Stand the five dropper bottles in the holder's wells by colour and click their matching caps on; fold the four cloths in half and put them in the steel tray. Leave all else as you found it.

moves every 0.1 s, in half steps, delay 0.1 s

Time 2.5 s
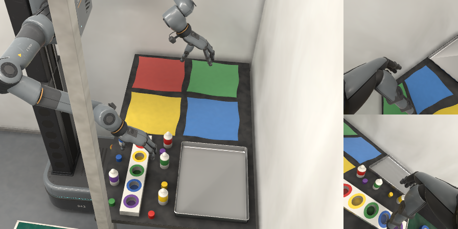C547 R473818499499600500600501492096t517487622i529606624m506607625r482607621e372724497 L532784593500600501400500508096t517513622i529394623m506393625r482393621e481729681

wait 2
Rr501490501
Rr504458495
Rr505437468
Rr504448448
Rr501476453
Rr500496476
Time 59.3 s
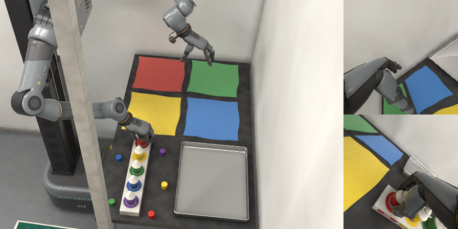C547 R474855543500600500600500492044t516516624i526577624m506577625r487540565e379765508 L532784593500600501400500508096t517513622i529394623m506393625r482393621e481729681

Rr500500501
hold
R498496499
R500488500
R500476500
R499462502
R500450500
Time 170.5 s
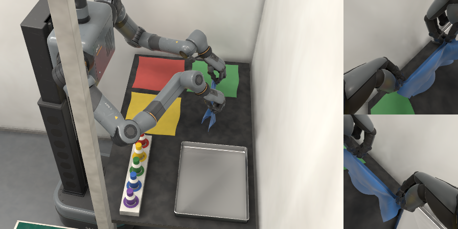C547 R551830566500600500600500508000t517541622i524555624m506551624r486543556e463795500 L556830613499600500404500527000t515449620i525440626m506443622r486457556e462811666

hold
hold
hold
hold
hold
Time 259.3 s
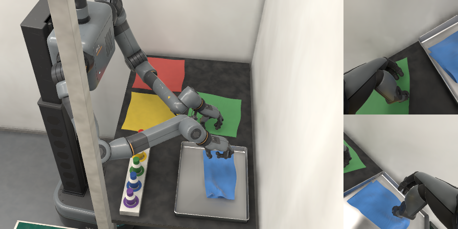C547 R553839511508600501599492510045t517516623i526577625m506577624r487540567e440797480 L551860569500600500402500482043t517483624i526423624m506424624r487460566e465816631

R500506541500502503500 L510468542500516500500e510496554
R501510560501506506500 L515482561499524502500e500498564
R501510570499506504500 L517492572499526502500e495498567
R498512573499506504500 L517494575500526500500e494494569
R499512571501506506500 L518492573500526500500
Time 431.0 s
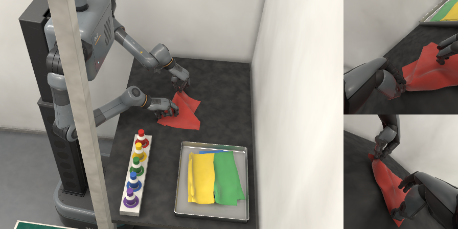C547 R501864588530595504595470509060t517508624i527585625m506585625r487540567e406808517 L517855622500600499402500518000t516465622i524451624m506448622r486457556e422793681

R498486499
R505480497499502502500t500498500
R520484491498504506500t500507501
R534490486500504510500t500509501e527502504
R542496482499504514500
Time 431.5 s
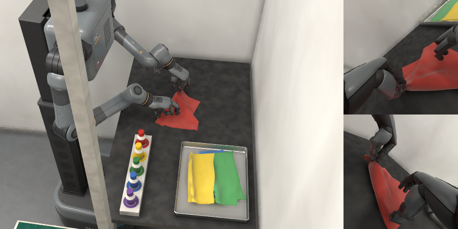C547 R504860586526597502596474507064t517505624i527585625m506585625r487540567e408808517 L517855622500600499402500518000t516465622i524451624m506448622r486457556e422793681

R545496482499506514500
R543498481499506514500
R543498481499506514500e550498499
R544498484499506514500e563494489
R542502482498506516500e558492495
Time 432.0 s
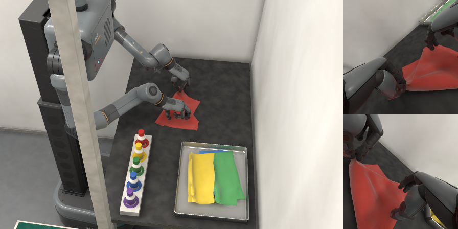C547 R515860580512599500599488502061t517508624i527585625m506585625r487540567e420808517 L517855622500600499402500518000t516465622i524451624m506448622r486457556e422793681

R540506486499504514500e554492497
R534508489501504511500e551490494
R527512491500506510500e541490500
R522516495499504507500
R514516496499502504500
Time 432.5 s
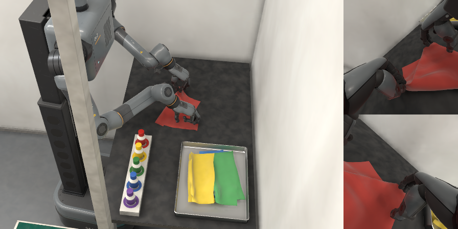C547 R524863577501600500600499498061t517508624i527585625m506585625r487540567e432806517 L517855622500600500402500518000t516465622i524451624m506448622r486457556e422793681

R506516499
R500514500
R500510500
hold
hold
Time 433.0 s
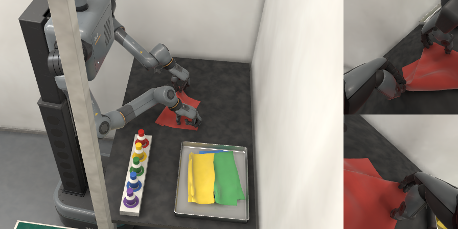C547 R525866577500600499600500497060t517508624i527585625m506585625r487540567e433805519 L517855622500600499402500518000t516465622i524451624m506448622r486457556e422793681

hold
R498502499
R498504499
R500504500
R500504500
R500506500t500501500
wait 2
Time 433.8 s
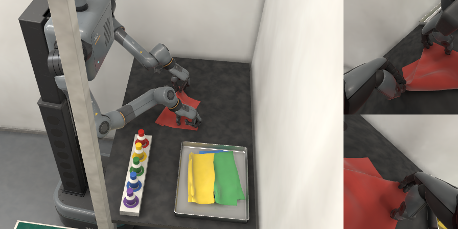C547 R525867577500600499600500497061t517508624i527585625m506585624r487540567e433805519 L517855622500600500402500518000t516465622i524451624m506448622r486457556e422793681

hold
L500500500
Rt500502500
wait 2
R504506498 L506500499
R508506499 L510500500
R517504498t500503500 L516500500
R522504497 L521502499
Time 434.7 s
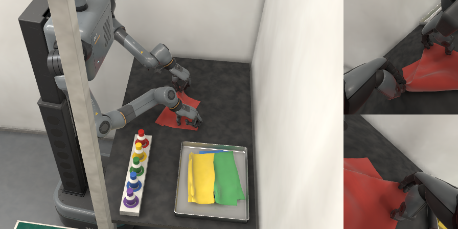C547 R526867577500600499600500497060t516507624i527583625m506583624r487540567e434805519 L518855622500600499402500518000t516465622i524451624m506448622r486457556e423794681

R530504498t501504500i500503500m500503501 L527502498
R532504498t501505500 L532500498
R537504496 L534500499502502501500
R539504496i500503500 L537500499
R539504496m500504501 L538502497
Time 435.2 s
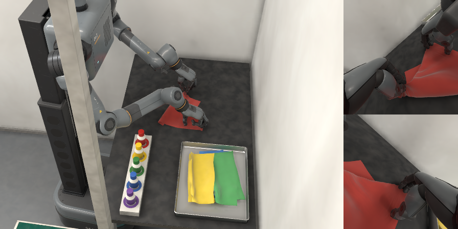C547 R534867576500600499600500497059t517509624i527585625m506583625r487540567e440803522 L527855622500600500402500519000t516465622i524451624m506448622r486457556e431796679

R539504496 L539502496
R541504494m500505501 L537500496
R539504496m500506500 L535500497500502500500
R534504496i500499500 L532500498
R531504497m500506500 L530500498
